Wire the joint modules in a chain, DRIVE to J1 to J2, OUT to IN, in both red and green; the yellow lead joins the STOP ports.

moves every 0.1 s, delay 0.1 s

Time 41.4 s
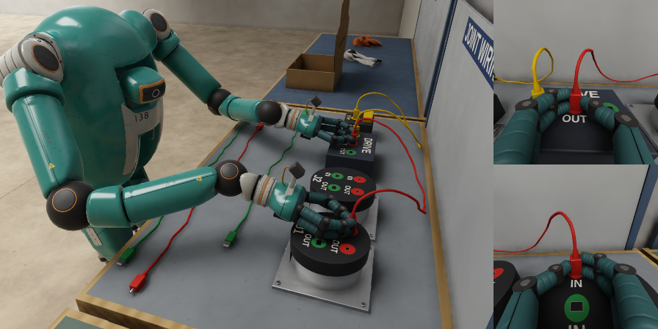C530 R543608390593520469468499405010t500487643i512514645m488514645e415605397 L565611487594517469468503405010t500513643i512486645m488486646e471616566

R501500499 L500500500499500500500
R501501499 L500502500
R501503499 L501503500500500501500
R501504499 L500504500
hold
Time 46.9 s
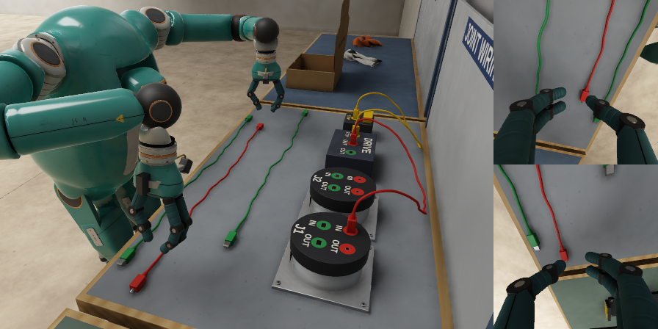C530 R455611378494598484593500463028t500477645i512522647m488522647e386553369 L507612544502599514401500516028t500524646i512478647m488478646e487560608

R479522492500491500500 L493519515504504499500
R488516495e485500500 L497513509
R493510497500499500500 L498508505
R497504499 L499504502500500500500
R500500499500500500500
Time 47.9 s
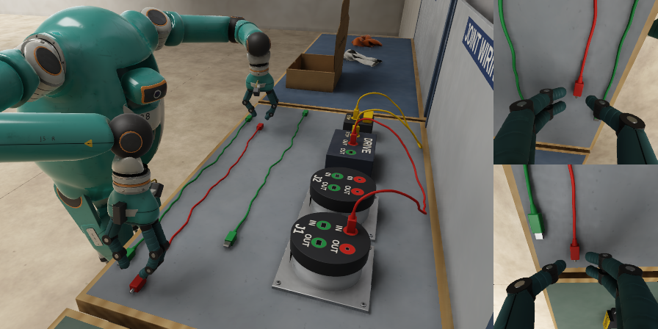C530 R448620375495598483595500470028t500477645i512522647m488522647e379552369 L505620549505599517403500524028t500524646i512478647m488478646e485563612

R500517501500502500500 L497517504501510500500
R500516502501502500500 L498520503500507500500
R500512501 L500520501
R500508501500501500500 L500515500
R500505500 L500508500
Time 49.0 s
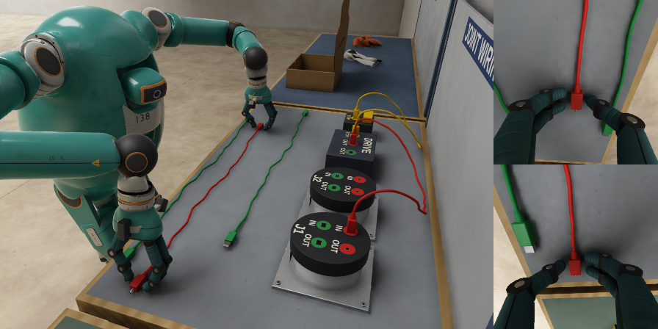C530 R448628376495599484594500467028t500477645i512521646m488522647e380557369 L504629551506598516406501534028t500523645i512479646m488478646e483567613

R499501500 L498502499
R499500499i500503502 L498500498i500498501
L498500497i500498502
R499501499
hold
Ri500503501 Li500498501
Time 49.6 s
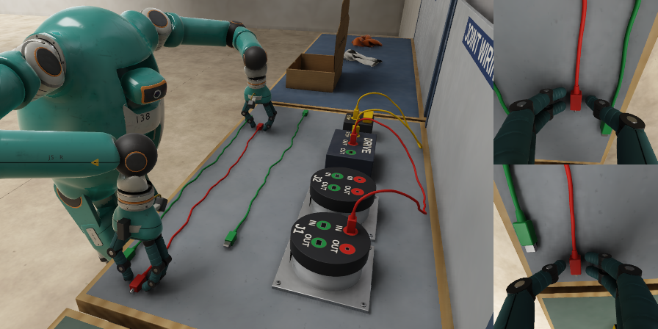C530 R448627376494599484594500467028t500477645i512522647m488522647e379557369 L504629550506598516406500534028t500523646i512478647m488478646e483567613

Rt500504500i500497501m500496500 Lt500496500i500504500m500503500
Rt500511500i500490500m500489500 Lt500489500i500506500m500511500
Rt500510497i500492498m500492498 L500501500
Rt500523489i500479492m500481493 Lt500495500i500506500m500504500
Rt500534478i500471485m500472485 Lt500500499i500506500m500499500
Rt500535476i500469484m500470484 Li500506500
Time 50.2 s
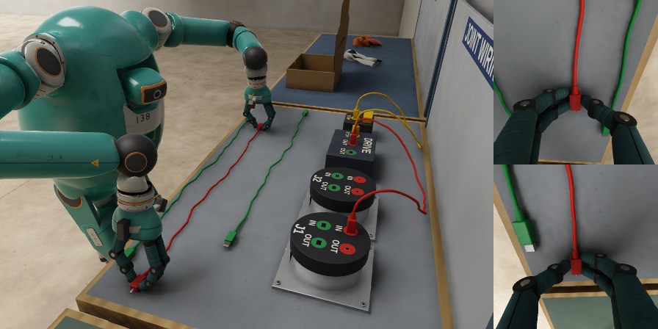C530 R448628376494599484594500467012t500486643i512515646m488515646e379557369 L504629550506598516406501534015t500516646i512483647m488484647e483567612

Rt500532480i500471486m500472486 Lt500491497i500506498m500507498
Rt500527485i500475489m500476489 Lt500475488i500517492m500519492
Rt500523488i500478490m500478490 Lt500463477i500527485m500529485
Lt500462474i500531483m500532483
Lt500468479i500527486m500528486
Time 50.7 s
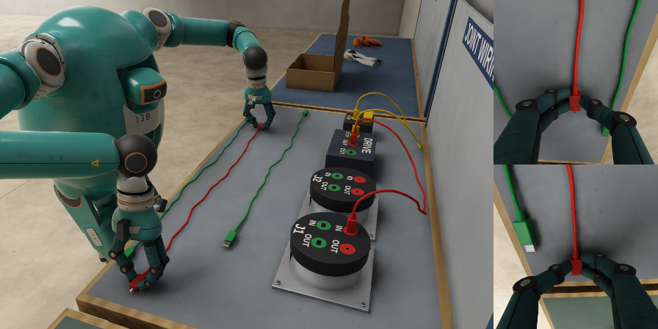C530 R448628376494598484594500467011t500487643i512515646m488515646e379557369 L504629550506598516406500534010t500512644i512485646m488485646e483567613

Lt500473485i500523490m500524489
Lt500475486i500521490m500523490
hold
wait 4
R502488502500501500500 L500489498
R504473503500503500500 L501474495500499500500
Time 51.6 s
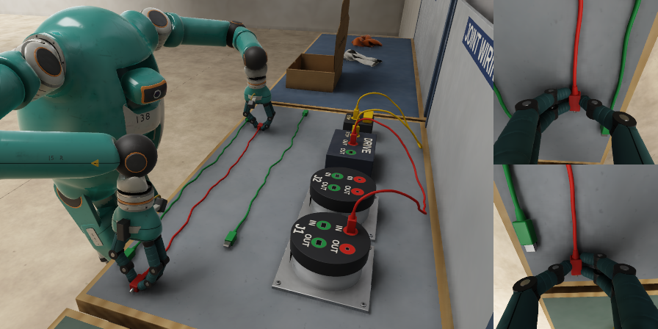C530 R448626376494598484594500467011t500487643i512515646m488514646e380556369 L504627550506598517406500534010t500512644i512485646m488485646e484566612

R509455503500509500500 L503456489499495499500
R514446502501515500500 L505446484499489499500e513469486
R520447497502520498500 L511444476497483499500e516459480
R523455492504524497500 L516449471494479498500i500522490m500524489e515465477
R525465488506525495500 L519461468492477498500e513481477
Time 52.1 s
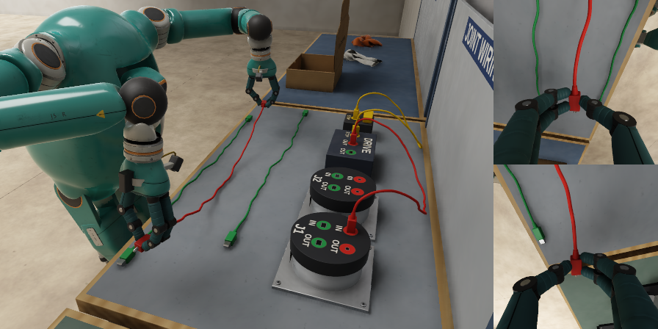C530 R456600376493599490580500440011t500487643i512514646m488514646e387552370 L509601539506599513401504511010t500512644i512485646m488485646e490551604

R527471486507525493500e516493502 L521469467490477497500
R527477484507524491500t500527485i500475488m500475488e512489502 L523476466488477496500
R527481483507523489500t500530482i500472486m500472486e509493501 L523481466487478494500t500473485i500524489m500525488
R526486483507522487500t500533479i500469484m500470484 L523485468486479493500
R526485482506522485500 L522484468485480492500i500523489
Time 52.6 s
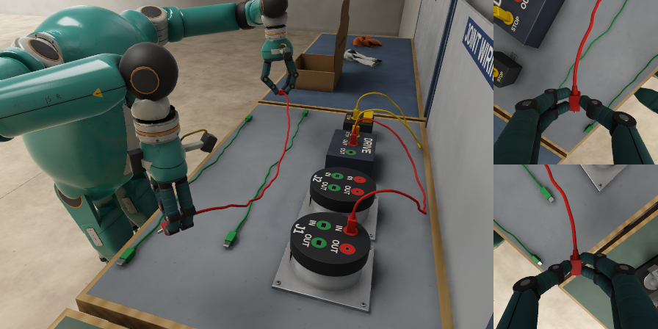C530 R471588368509599505547500412010t500487643i512514646m488514645e394549370 L521589521513599495406511467010t500512644i512485646m488485646e495548594

R525485483505522485500t500530482i500472486m500473486 L521483468484481490500t500475487i500522490m500524489
R525487484504521484500t500526486i500476488m500477489 L521485469485481489500
R525488484502520483500t500523488i500478490m500479490 L521486469486481488500t500472484i500525488m500526487
R525488483501521483500 L521486468486481488500t500475487i500522490m500523489
R526487484500521483500t500524488 L521486466486482487500t500472484i500524488m500526487e506508478
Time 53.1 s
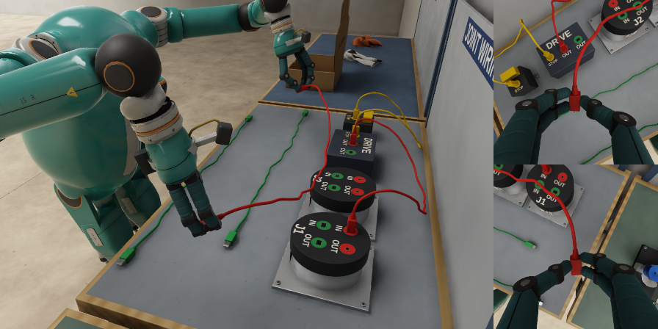C530 R486580359540592502508499400011t500486643i512514646m488514645e393549370 L534580503538590478427515433010t500513645i512485646m488486646e498549586

R528488485499520482500t500526486i500476488m500477489 L523486465486483485500t500469481i500527486m500528485
R532489488497518481500t500529483i500474486m500474487 L524488461486485483500t500466478i500529484m500531483
R537490491496517480500t500532480i500471484m500472485 L524489456486488482500i500529485
R543493497495514478500t500534478i500470483m500470484 L524494451485492480500
R547497505493510476500 L524498447485495479500
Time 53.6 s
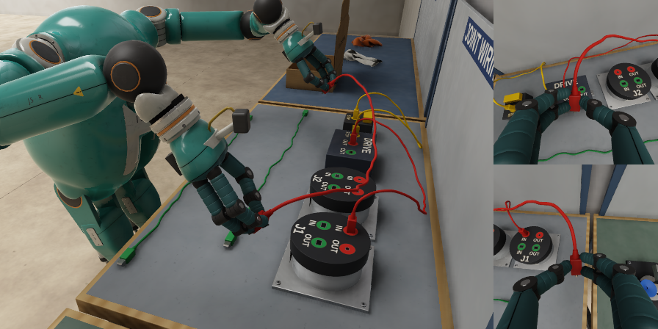C530 R505574352567572481475498403010t500487643i512514646m488514645e395554370 L548573481569566470451513414010t500512644i512485646m488486646e501554569

R548502516492506475500 L522505445485499479500e499522466
R549507525492502474500 L520510443485501479500e495533464
R548516532492500474500e523551513 L517519443486502481500e486553456
R546524536492500476500 L513529444488501483500e476565450
R536535535493500481500 L505541452491500487500e466566454
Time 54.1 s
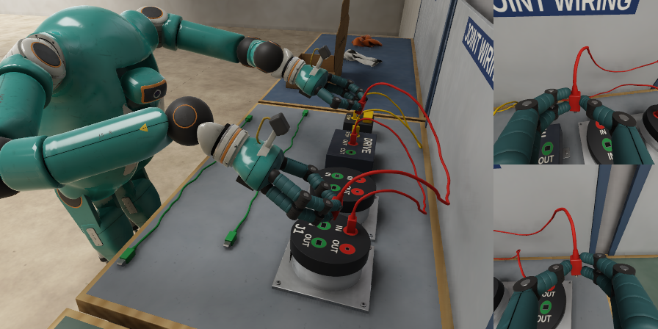C530 R531579366590533470469499405010t500487643i512514646m488514645e406576376 L559579450586528458454507411010t500512644i512485646m488486646e496575546

R524545532495500486500 L497550462493500491500e460561460
R512540524497500491500 L494544476496500494500e463546472
R505531517498500495500t500531481i500471485m500472485 L494534486e471531481
R502519509t500527486i500475488m500476488 L496522492t500468480i500528485m500529484e481519489
R501513505t500523488i500478490m500479490 L497515496t500473485i500524489m500525487e488511493
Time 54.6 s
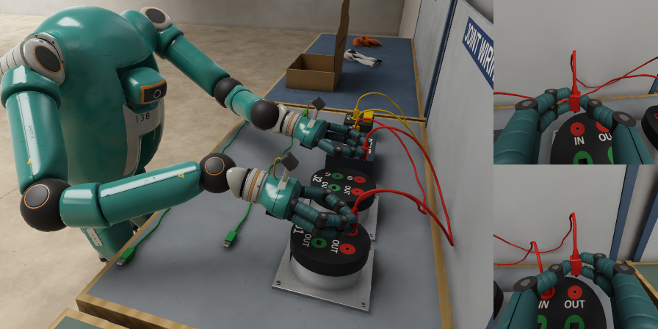C530 R538597378593518469469499405010t500487643i512514646m488514645e410598388 L557598437588517456455505411010t500512644i512485646m488486646e480597531

L499506498500500499500t500476487i500521490m500523489
R500501501
Lt500475487i500522490
hold
hold
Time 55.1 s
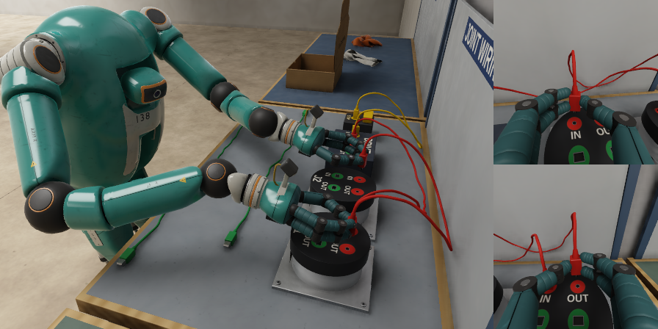C530 R538599378593518469469498405011t500486644i512514646m488514645e410599389 L557599436588517456455505411010t500513645i512485646m488486646e478598531

R499506499 L499507502e494508500
R498513500 L498514503e489513499
R498516500 L498517502e490512500
R499512499 L500512501
R501509499499500500500 L501509500
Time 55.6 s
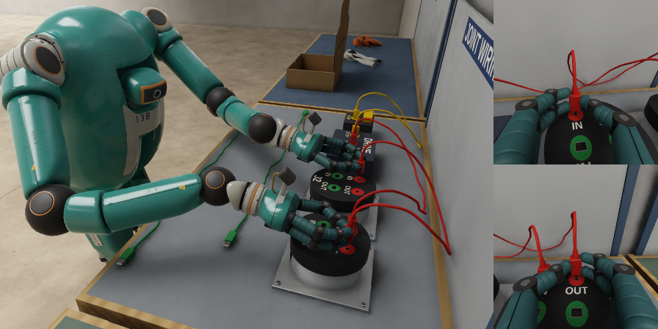C530 R538604378593518469469498405011t500486644i512514646m488514645e409602391 L556605437588517456455505411010t500513645i512485646m488486646e475602530

R503506500 L502506499
R502505499 L502506499
R501507499501500501500 L502508499500500501500e495503497
R501509499501500502500t500527485i500475487m500476488 L501510500501500502500t500472485i500524489m500526487e493505496
R501510499t500530482i500472485m500473486 L501511500501500503500t500469482i500527487m500528485e494505497
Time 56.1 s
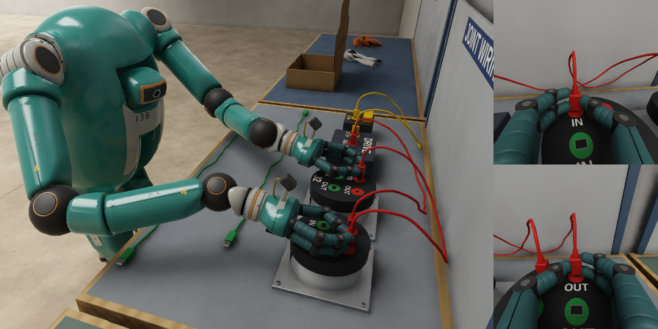C530 R538606378593518469469498405011t500486644i512514646m488514645e409602392 L557607437588517456454505411010t500513645i512485646m488486646e473603529

R501509500501500502500t500534479i500469483m500470484 Lt500466479i500529485m500531483
Rt500533479
R501507499m500470483 Lt500467479
hold
R501508499 L501509500
R501510499501501502500 L501511500502500503500
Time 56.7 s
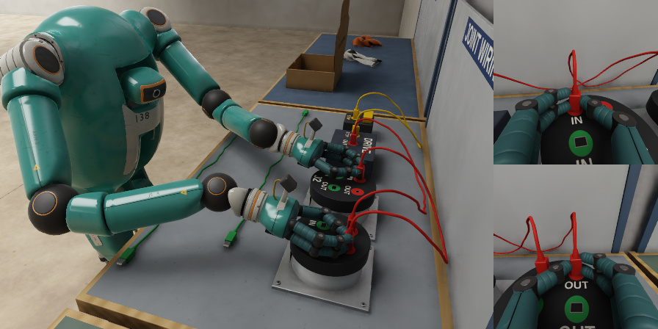C530 R538607378593519469469498405010t500487643i512514646m488514645e409602392 L557607437588517456454505411010t500513645i512485646m488486646e472603528

R502513499501501503500 L501513500502500504500
R502513499501500504500 L502515500502499504500t500466477i500528486m500529485
R502514499502500504500 L502514499502499504500
R502516499 L501515499
R502517499501500504500t500534477i500470484m500471485 L501516500t500465476i500529485m500531484
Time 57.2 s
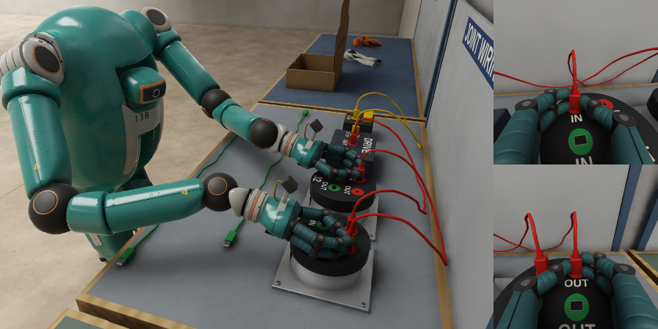C530 R538608378593521469469498405010t500487643i512514646m488514645e410602392 L557608436588520456454505411010t500512644i512485646m488485646e472602527

Li500530484m500531483
R502516499501500503500 Lt500464475i500531484m500532483
R501511499501500500500 L501510500500500501500
R501505499500500498500 L500505501499500499500
R501502499500500498500 L500502501499500499500
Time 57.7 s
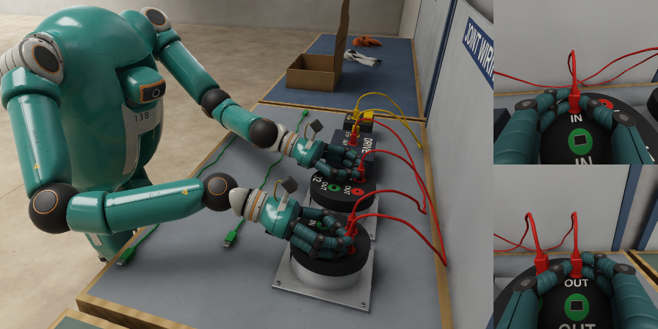C530 R538608378593520469469498405010t500487643i512514646m488514646e409603392 L557608436588518456454505411010t500512644i512484646m488485646e472603528

R500500499500500499500 L500500501499500499500
R501501499 L500501501500500500500
R501503499500500501500 L500503501
L500504501
R501504499
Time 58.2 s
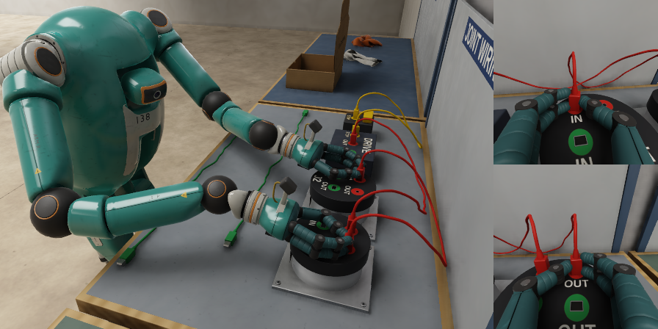C530 R538608378593518469469498405010t500487643i512514646m488514646e409604392 L557608436588517455454505411010t500512644i512485646m488485646e472604528

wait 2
Rt500519491i500484494m500484494 Lt500480490i500516494m500517493
Rt500501500i500499500m500499500 Lt500501500i500501500m500501500
Rt500499500i500501500m500501500 Lt500501500i500499500m500499500
Rt500498500i500502500m500502500 Lt500502500i500497500m500497500
Rt500497500i500503500m500503500 Lt500502500i500496500m500496500
Rt500497500i500503500m500504500 Lt500506500i500494500m500494500
